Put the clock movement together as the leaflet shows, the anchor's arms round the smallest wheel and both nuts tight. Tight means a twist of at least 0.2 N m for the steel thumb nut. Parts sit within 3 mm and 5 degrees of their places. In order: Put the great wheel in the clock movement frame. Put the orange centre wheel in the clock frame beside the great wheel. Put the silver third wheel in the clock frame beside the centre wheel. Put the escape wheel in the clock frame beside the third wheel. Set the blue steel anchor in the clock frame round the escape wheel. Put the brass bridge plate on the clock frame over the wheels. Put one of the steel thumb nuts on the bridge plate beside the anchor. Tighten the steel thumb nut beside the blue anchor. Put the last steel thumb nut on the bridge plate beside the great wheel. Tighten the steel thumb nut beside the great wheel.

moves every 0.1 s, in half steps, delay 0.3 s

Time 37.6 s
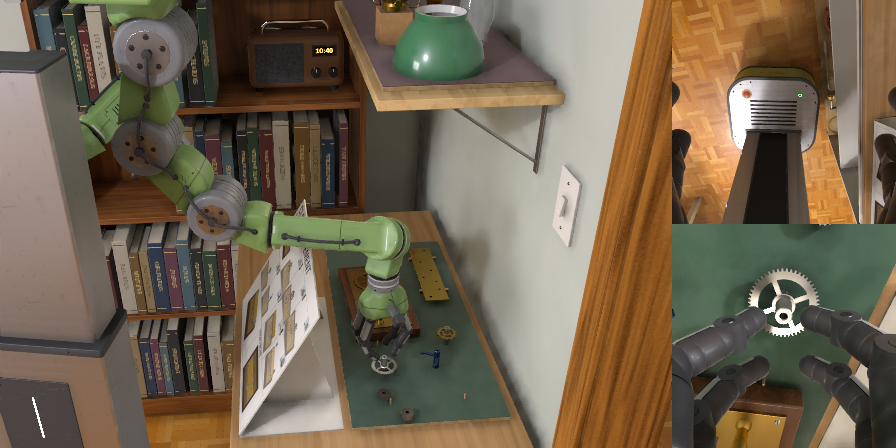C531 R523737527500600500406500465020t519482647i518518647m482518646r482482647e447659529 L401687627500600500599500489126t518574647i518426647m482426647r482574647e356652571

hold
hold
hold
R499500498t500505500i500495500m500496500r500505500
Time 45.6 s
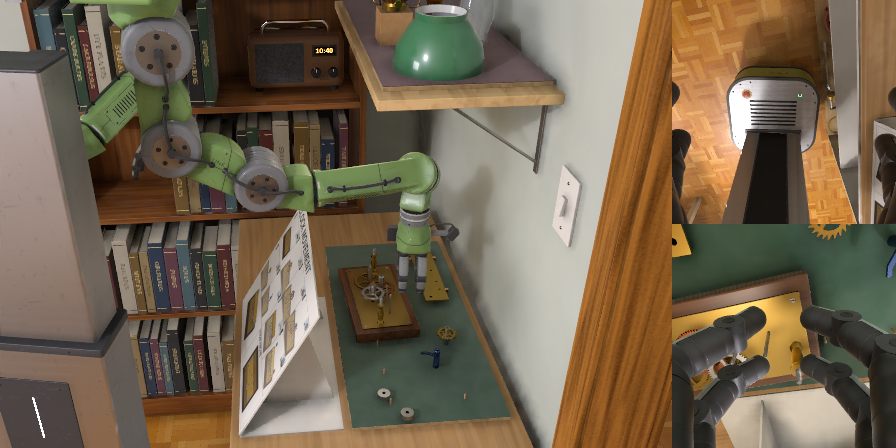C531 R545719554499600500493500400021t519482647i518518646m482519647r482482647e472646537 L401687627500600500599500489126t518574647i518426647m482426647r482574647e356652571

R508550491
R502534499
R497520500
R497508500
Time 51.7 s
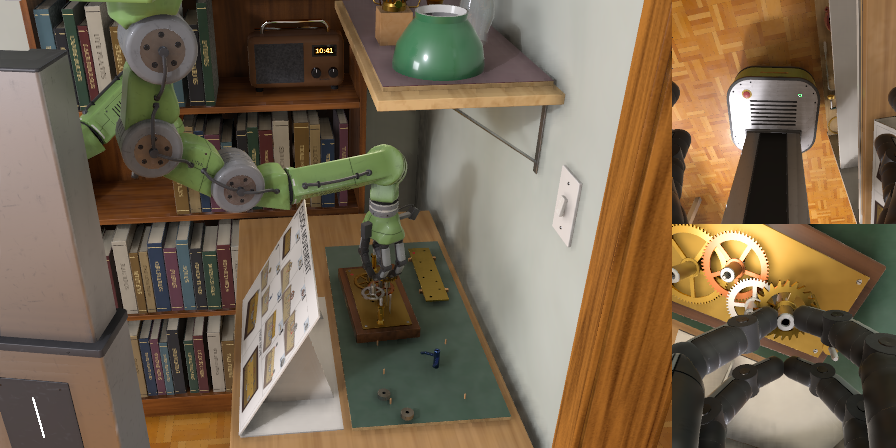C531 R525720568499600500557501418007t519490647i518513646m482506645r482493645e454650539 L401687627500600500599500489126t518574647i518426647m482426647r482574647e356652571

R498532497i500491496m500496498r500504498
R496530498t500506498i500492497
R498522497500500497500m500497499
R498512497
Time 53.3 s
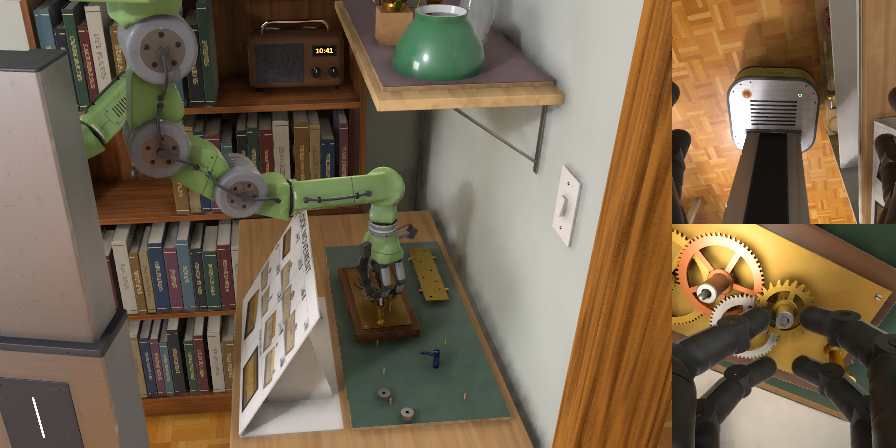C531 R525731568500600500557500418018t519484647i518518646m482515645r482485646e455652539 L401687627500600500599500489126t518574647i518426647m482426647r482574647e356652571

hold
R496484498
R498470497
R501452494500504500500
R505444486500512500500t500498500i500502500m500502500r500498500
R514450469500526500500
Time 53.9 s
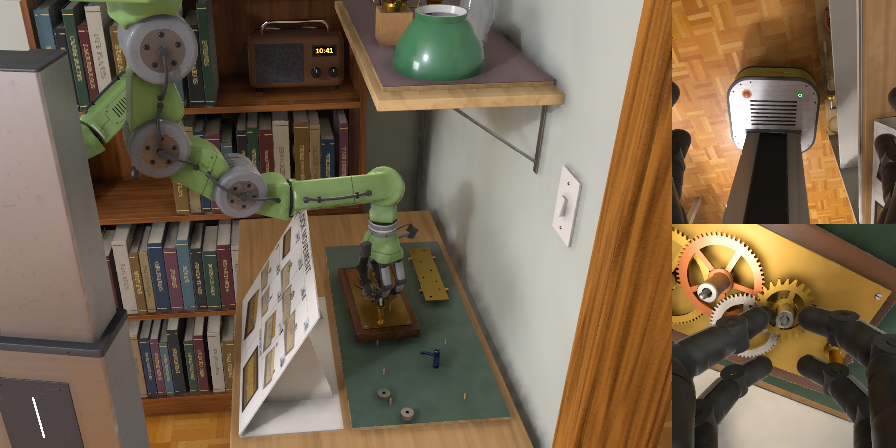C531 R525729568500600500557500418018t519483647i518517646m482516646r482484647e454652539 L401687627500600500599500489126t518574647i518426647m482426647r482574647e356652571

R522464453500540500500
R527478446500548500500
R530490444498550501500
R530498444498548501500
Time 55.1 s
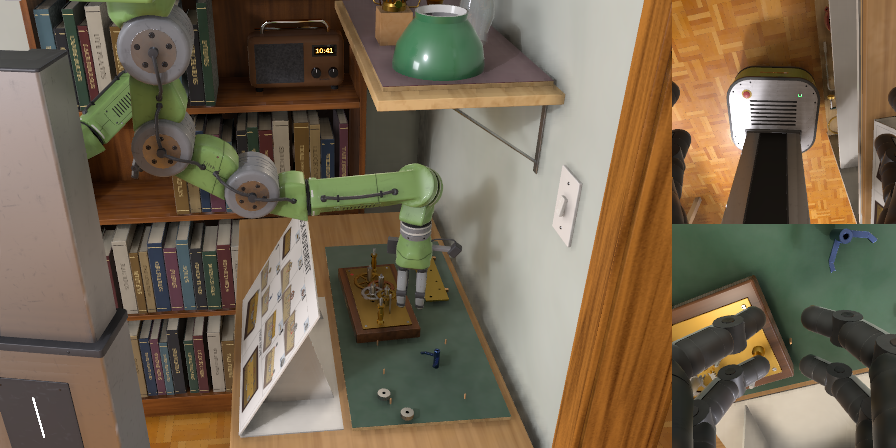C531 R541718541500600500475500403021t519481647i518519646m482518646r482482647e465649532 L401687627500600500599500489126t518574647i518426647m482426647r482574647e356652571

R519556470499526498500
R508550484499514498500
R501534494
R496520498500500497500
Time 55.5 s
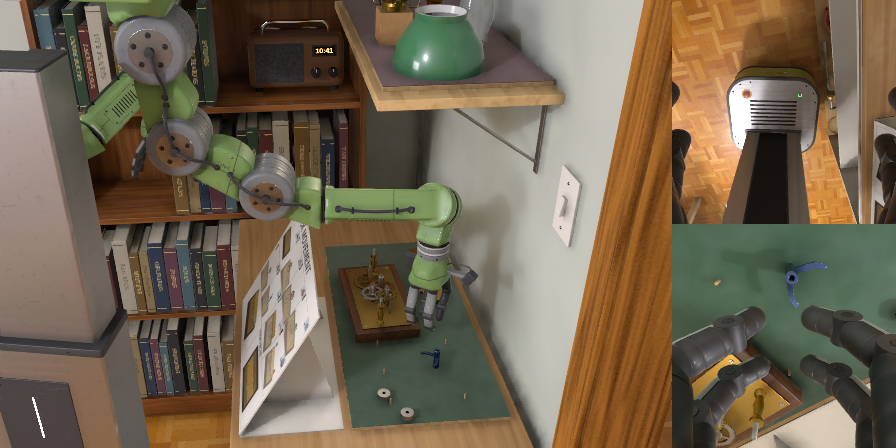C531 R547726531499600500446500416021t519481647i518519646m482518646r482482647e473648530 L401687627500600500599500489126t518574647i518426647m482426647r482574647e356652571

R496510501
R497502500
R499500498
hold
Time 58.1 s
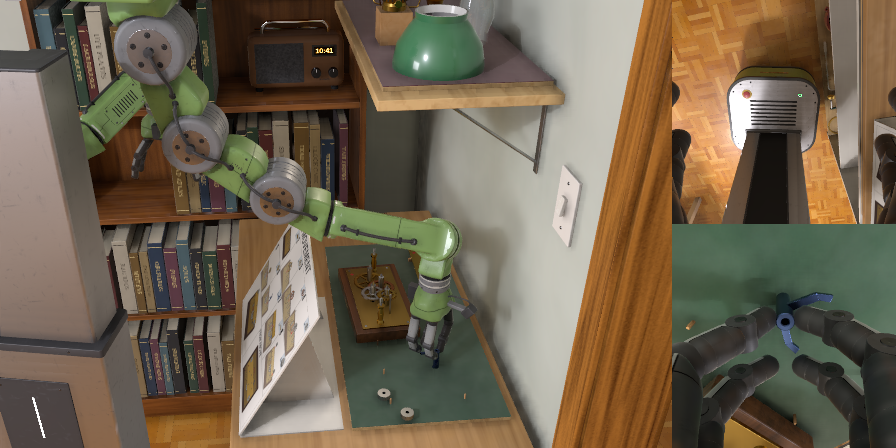C531 R548738530500600500443500418009t519489647i518514647m482512646r482489647e475650529 L401687627500600500599500489126t518574647i518426647m482426647r482574647e356652571

R499478498t500513494i500482492m500486493r500514493
R499454498
R497428500i500484493m500489495
R493416508500510500500r500511495
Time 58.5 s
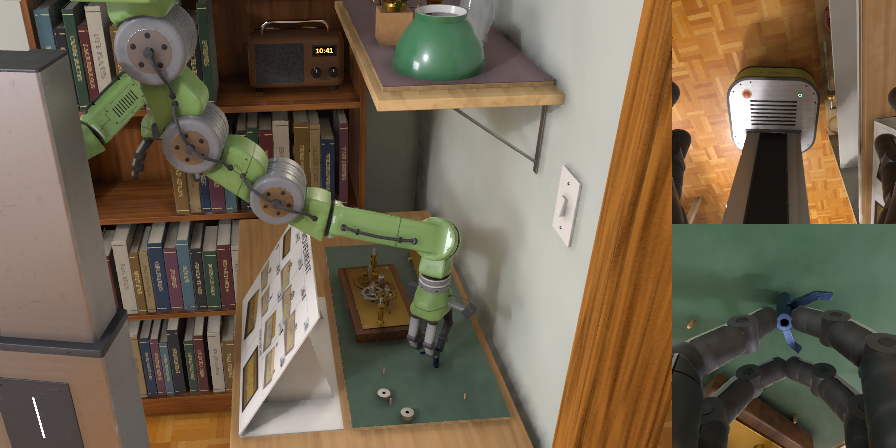C531 R548737530500600500443500418006t519490646i518512646m482507644r482496644e474650529 L401687627500600500599500489126t518574647i518426647m482426647r482574647e356652571

R489416521500528500500i500484493
R485430532501546502500
R483450541501556502500t500511495i500485493m500490495
R482468545500562503500r500510495
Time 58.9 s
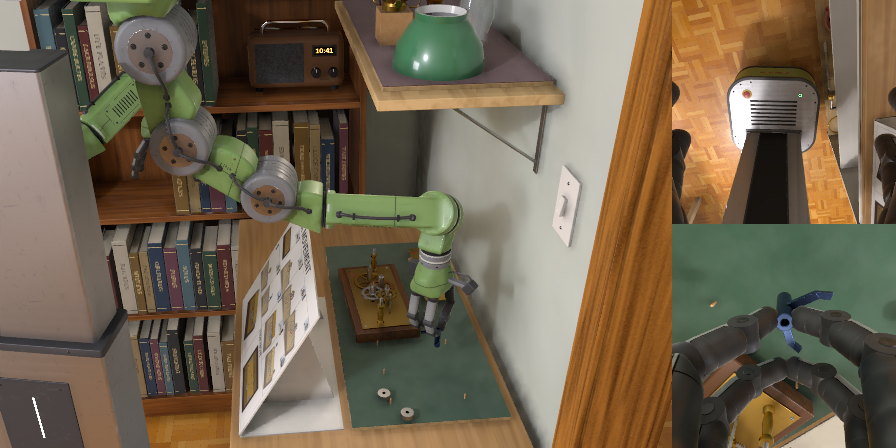C531 R547721532501600500436501423006t519490646i518512646m482507644r482496644e470649530 L401687627500600500599500489126t518574647i518426647m482426647r482574647e356652571

R482480545500562503500
R483486543500562500500
R482490542500562500500
R481492540501564502500
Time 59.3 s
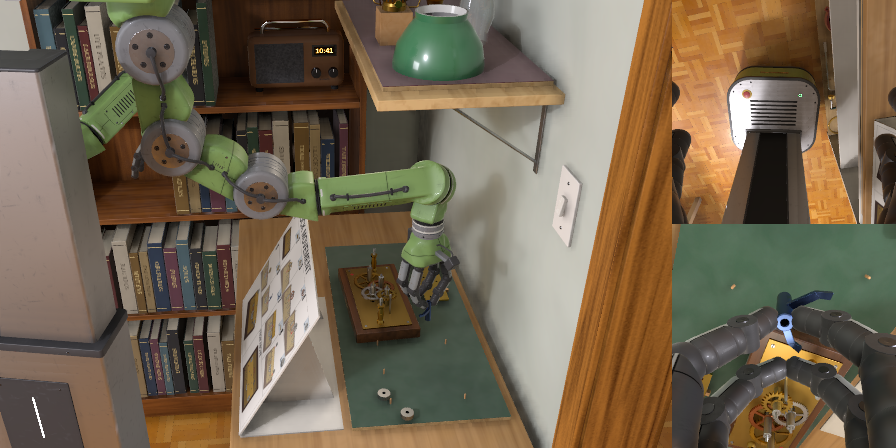C531 R544713541500600500410500457006t519490646i518512646m482507644r482496644e466649533 L401687627500600500599500489126t518574647i518426647m482426647r482574647e356652571

R482496539501564502500
R484498538500562500500
R484498538500562500500
R483498536502562499500
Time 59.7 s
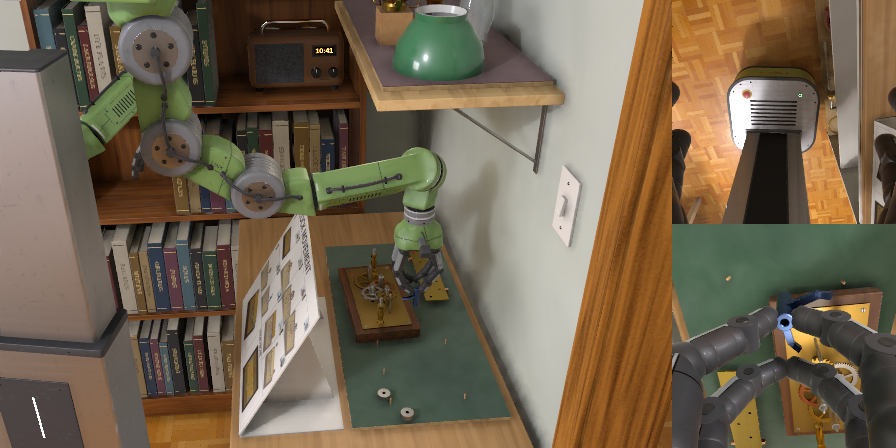C531 R540712550500600500400500503006t519490646i518512646m482507644r482496644e464651536 L401687627500600500599500489126t518574647i518426647m482426647r482574647e356652571

R481498535502562499500
R480502533501562502500
R479506532501562502500
R482510526500554500500
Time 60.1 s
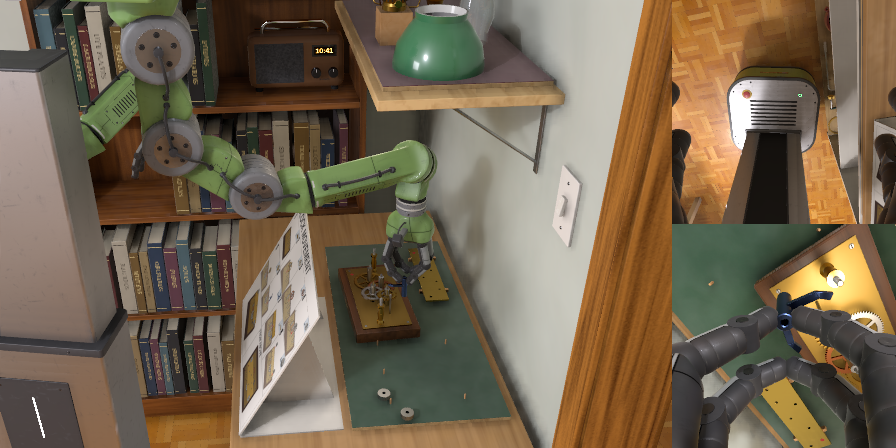C531 R537712559501600499412501547006t519490646i518512646m482507644r482496644e462653538 L401687627500600500599500489126t518574647i518426647m482426647r482574647e356652571

R486518518500540500500
R493516511502524499500
R495510504
R497504500
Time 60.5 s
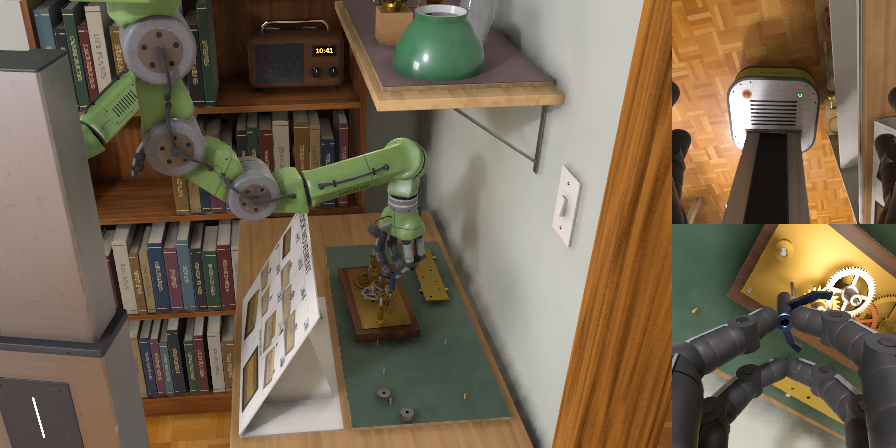C531 R534715564500600499436501577006t519490646i518512646m482507644r482496644e461654540 L401687627500600500599500489126t518574647i518426647m482426647r482574647e356652571

hold
hold
hold
R500502497500508500500
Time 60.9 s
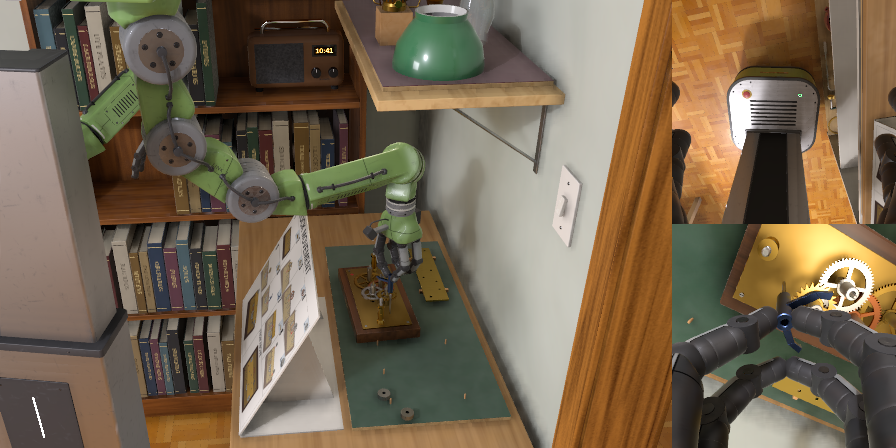C531 R533717565500600500439500579006t519490646i518512646m482507644r482496644e460655540 L401687627500600500599500489126t518574647i518426647m482426647r482574647e356652571

R500506497500512500500
R500508497500510500500
R500510497
R499520498
R496530498
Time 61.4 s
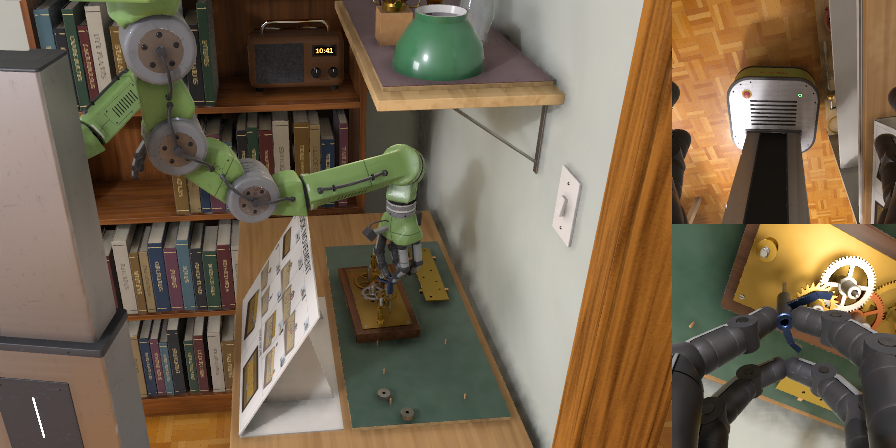C531 R534718565500600500443500582006t519490646i518512646m482507644r482496644e461655540 L401687627500600500599500489126t518574647i518426647m482426647r482574647e356652571

R496534498
R499534498
R499532498
R498526497
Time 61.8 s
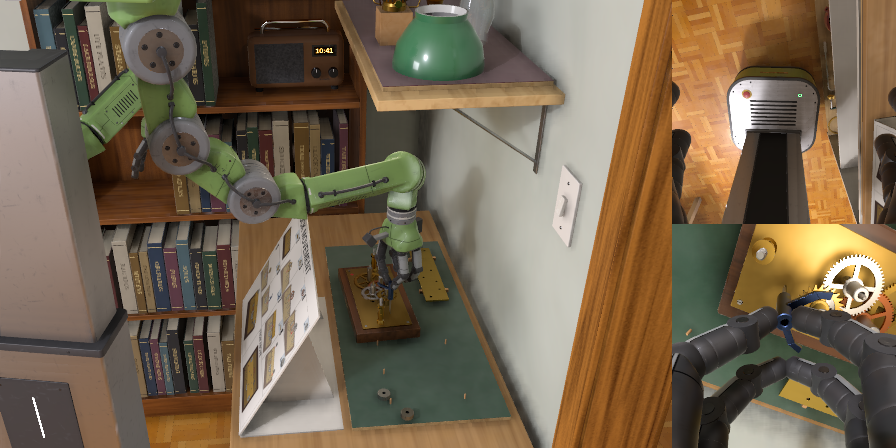C531 R534723565500600499444500583006t519490646i518512646m482507644r482496644e461656540 L401687627500600500599500489126t518574647i518426647m482426647r482574647e356652571

R499516498
R497508500t500508497i500489496m500493497r500508497
Rt500503499i500496499m500497499r500503499
Rt500499500i500501500m500501500r500499500
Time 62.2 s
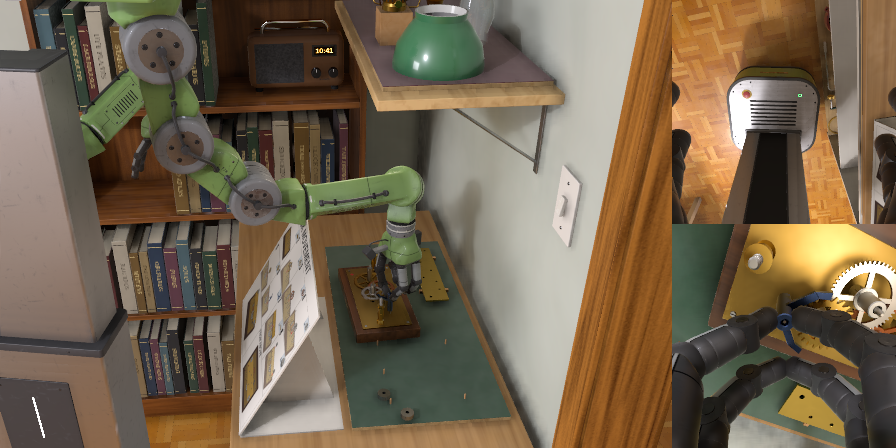C531 R534730565500600499444500583006t519490646i518512646m482507644r482496644e461657540 L401687627500600500599500489126t518574647i518426647m482426647r482574647e356652571

Rt500499500i500501500m500501500r500499500
Rt500498500i500502500m500502500r500498500
Rt500498500i500502500m500502500r500498500
Rt500497500i500503500m500503500r500497500
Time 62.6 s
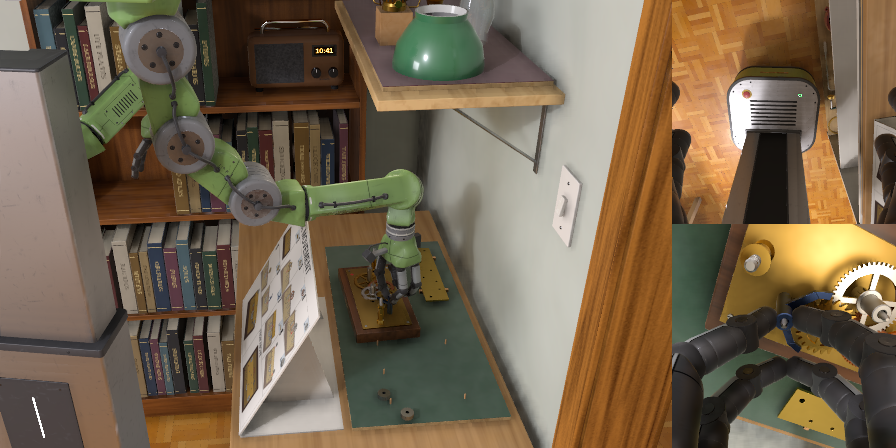C531 R534731565500600499444500583009t519488647i518513646m482508645r482494644e461657540 L401687627500600500599500489126t518574647i518426647m482426647r482574647e356652571

Rt500497499m500503500r500494500
Rt500497500i500501500m500505501r500493501
Rm500505502r500493502
hold
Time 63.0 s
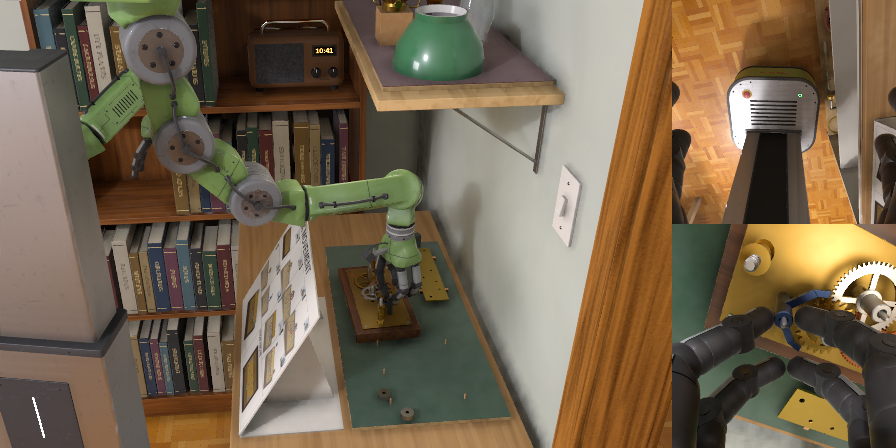C531 R534731565500600500444500583014t519486647i518516646m482511645r482492644e461657540 L401687627500600500599500489126t518574647i518426647m482426647r482574647e356652571

Rm500503501r500497501
hold
Ri500501500
Rr500499500
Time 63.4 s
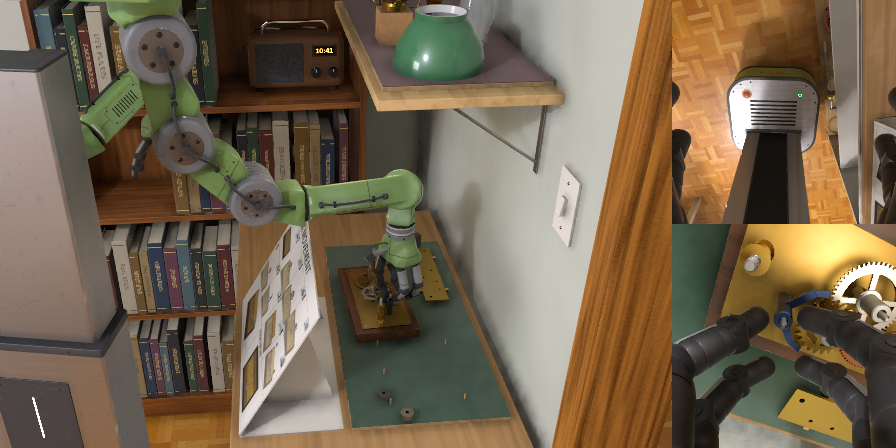C531 R534731565500600500444500583017t519483647i518516646m482517646r482484646e461657540 L401687627500600500599500489126t518574647i518426647m482426647r482574647e356652571

R499496498
R499486498
R499472498
R500450500500496500500
R503432508500492500500t500497500i500502500m500503500r500497500
R511428527500482500500t500491500i500508500m500509500r500491500
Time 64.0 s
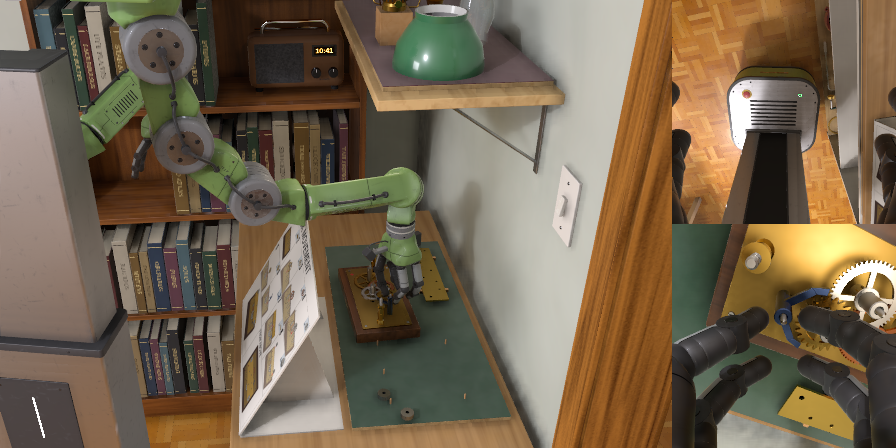C531 R534728565500600500444500583018t519483647i518517646m482517646r482483646e461657540 L401687627500600500599500489126t518574647i518426647m482426647r482574647e356652571

R520432545500470500500t500486500i500513500m500514500r500486500
R526444556500462500500t500483500i500517500m500517500r500483500
R528458562500458503500t500484500i500518500m500517500r500483500
R529468561501456502500
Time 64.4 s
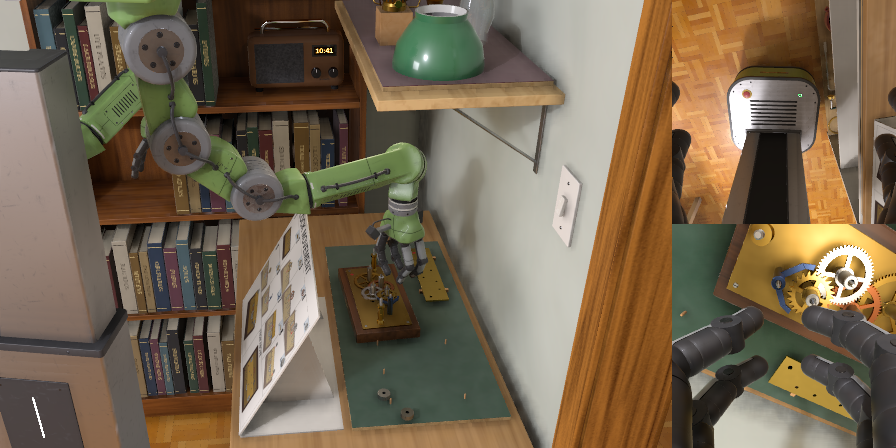C531 R536714570501600500434501575032t519475647i518523647m482524646r482476646e464653543 L401687627500600500599500489126t518574647i518426647m482426647r482574647e356652571

R529472561500456500500i500507500
R527476560502458499500
R527478560502458499500
R527478560502458499500
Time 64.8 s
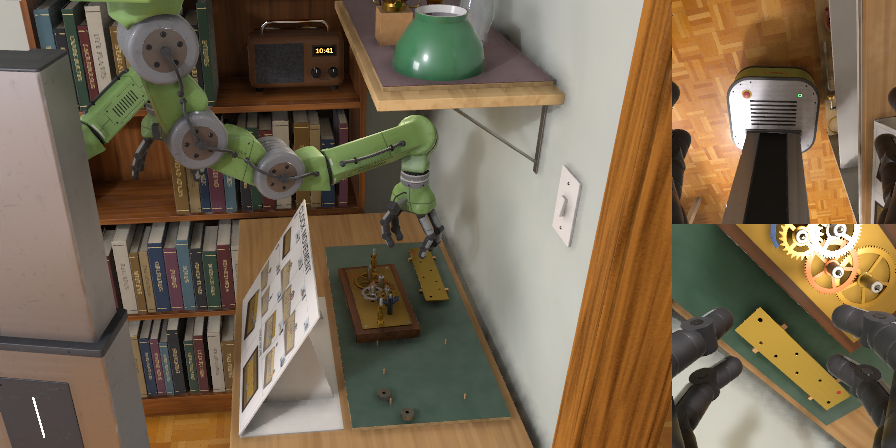C531 R543707584500600499414500551064t519460647i518540647m482540646r482460646e473646550 L401687627500600500599500489126t518574647i518426647m482426647r482574647e356652571

R528478562502456499500
R528480562502456499500
R525480559502458499500
R521480550502466499500
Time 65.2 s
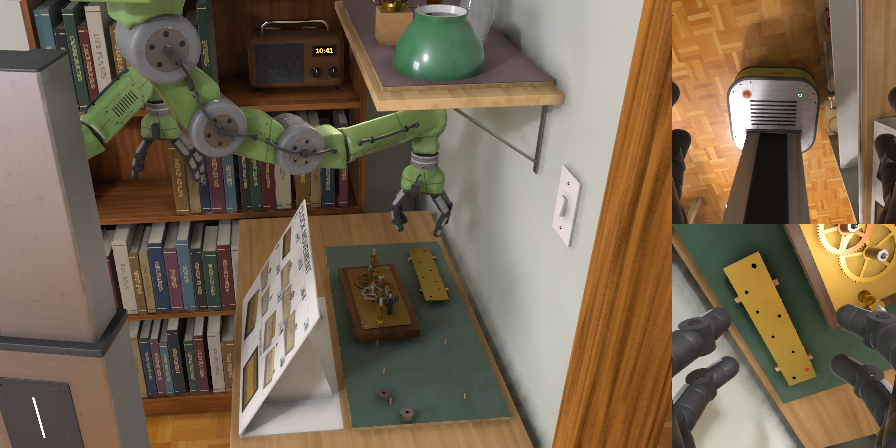C531 R549703597500600500402500521065t519460647i518540647m482540646r482459646e482636559 L401687627500600500599500489126t518574647i518426647m482426647r482574647e356652571

R517484538502474499500
R511488524500482497500
R504492512500490497500
R498494504502496499500
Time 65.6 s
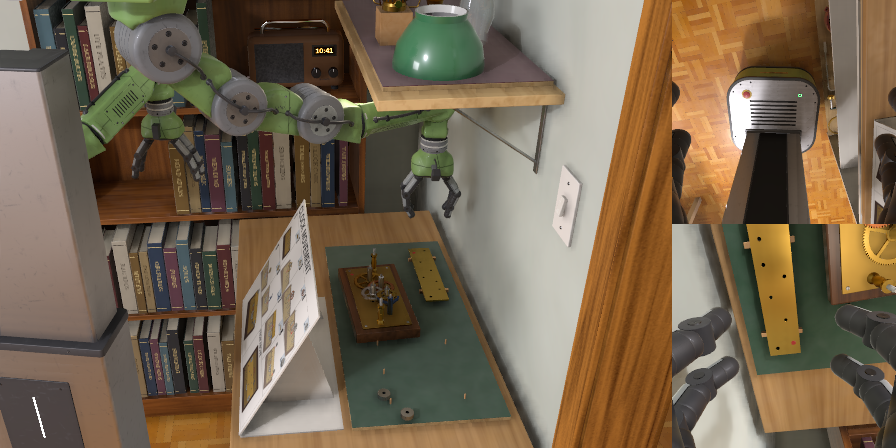C531 R554700609499600500400499495065t519460647i518540647m482540646r482459646e490625568 L401687627500600500599500489126t518574647i518426647m482426647r482574647e356652571

hold
hold
R498498497500500500500
hold
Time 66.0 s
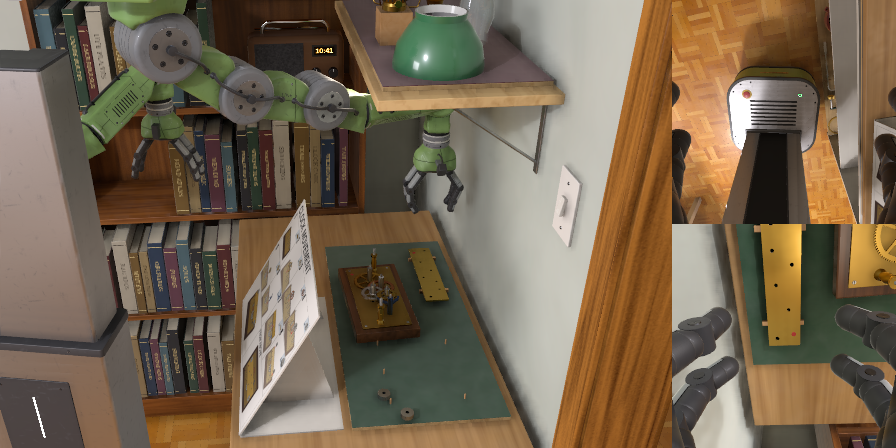C531 R555699611500600500400500490065t519460647i518540647m482540646r482459646e491622569 L401687627500600500599500489126t518574647i518426647m482426647r482574647e356652571

hold
hold
hold
R495496496
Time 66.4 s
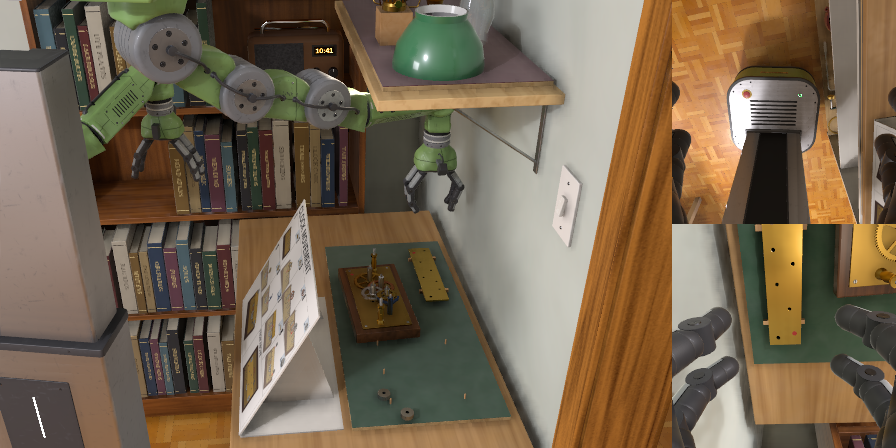C531 R556699611500600500400500490065t519460647i518540647m482540646r482459646e492621569 L401687627500600500599500489126t518574647i518426647m482426647r482574647e356652571

R494496495
hold
hold
hold
R496498498e502498503 L498502497e502504503
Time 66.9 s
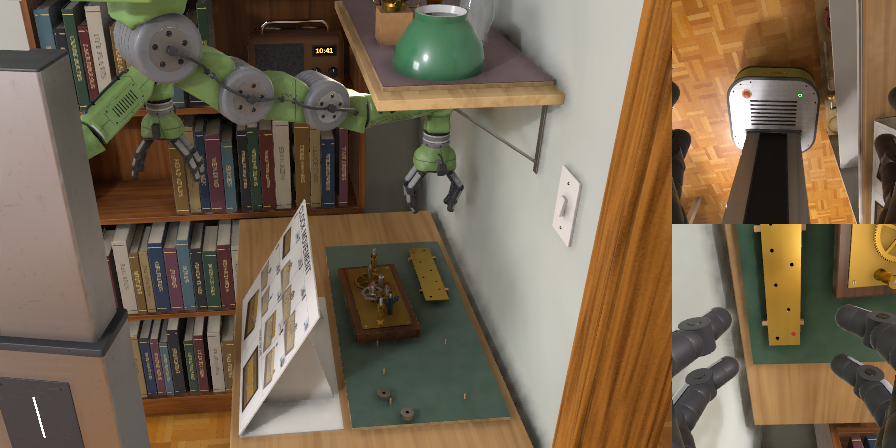C531 R555700611500600500400500490065t519460647i518540647m482540646r482459646e491622569 L401687627500600500599500489126t518574647i518426647m482426647r482574647e356652571

R496508498e502506503 L498510497e502512503
R496520498e502520503 L499522498e502524503
R496534498e502528503 L497534500e502534503
R496544498e504532502 L497544500e501542502
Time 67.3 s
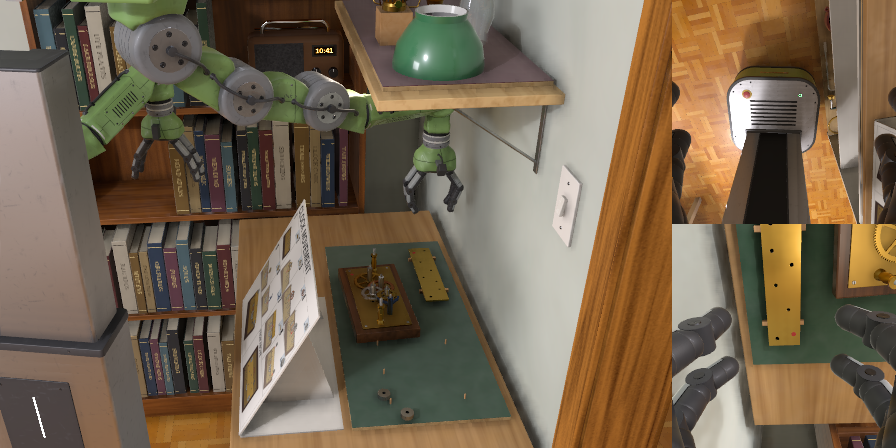C531 R555700611500600500400500490065t519460647i518540647m482540646r482459646e491623569 L401688627500600500599500489126t518574647i518426647m482426647r482574647e356653570

R496546498e504536502 L499548498e501544502
R498540497e501540502 L498544497e501544502
R496540495e501540502 L498542497e501544502
R496540495e501540502 L498540497e502542503
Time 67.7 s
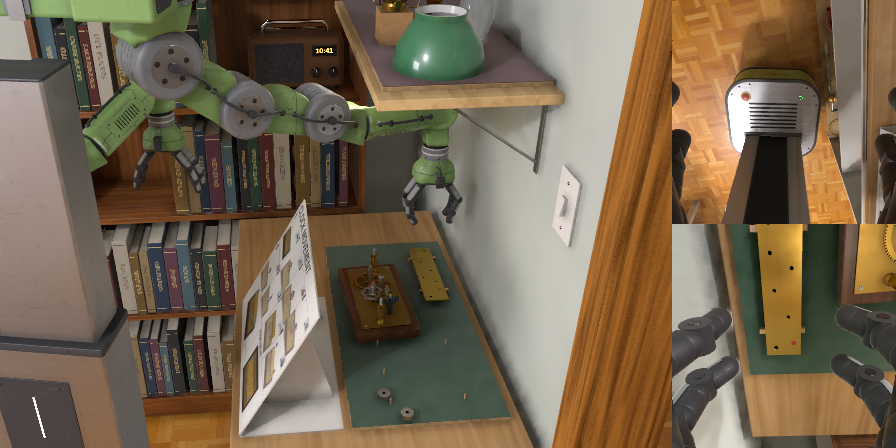C531 R555710611500600500400500490065t519460647i518540647m482540646r482459646e491630569 L401697627500600500599500489126t518574647i518426647m482426647r482574647e356662571

R495540496e501540502 L498540497e502542503
R496540498e502540503 L496542498e502542503
R496540498e502540503 L497542500e502542503
R496538498e501540502 L499542498e502542503
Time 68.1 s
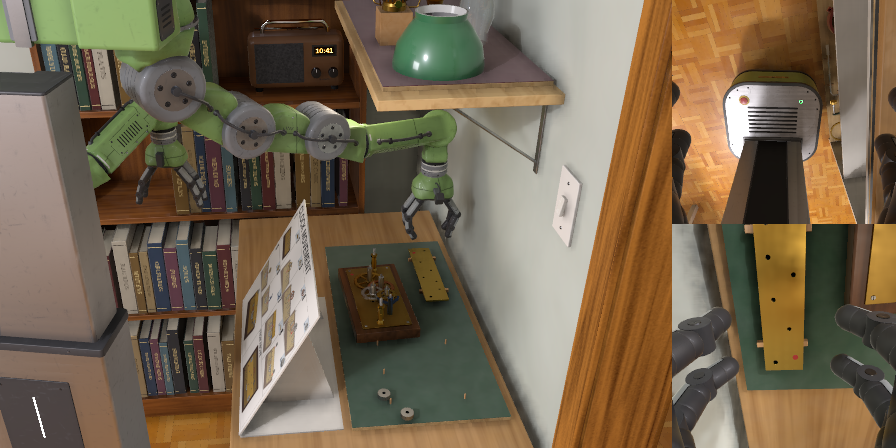C531 R555719611500600500400500490065t519460647i518540647m482540646r482459646e491640569 L401707627500600500599500489126t518574647i518426647m482426647r482574647e356671570

R498536497e501540502 L499538498e502540503
R498540497e501540502 L498540497e501542502
R498540497e501540502 L496540498e501542502
R496538498e501540502 L497540500e502542503
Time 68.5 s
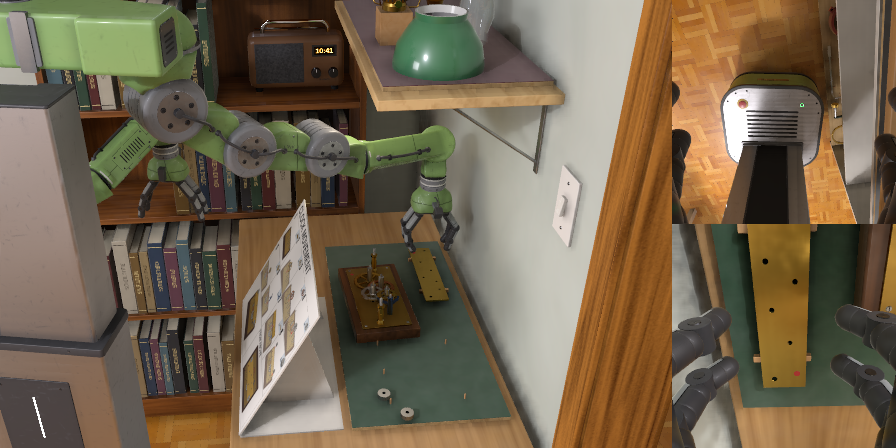C531 R555728611500600500400500490065t519460647i518540647m482540646r482459646e491649569 L401716627500600500599500489126t518574647i518426647m482426647r482574647e356680571

R496538498e501540502 L499540498e502542503
R496534498e500540500 L498536497e502540503
R496524498e500536500 L498526497e502532503
R498510497e500520500 L497512500e502516503
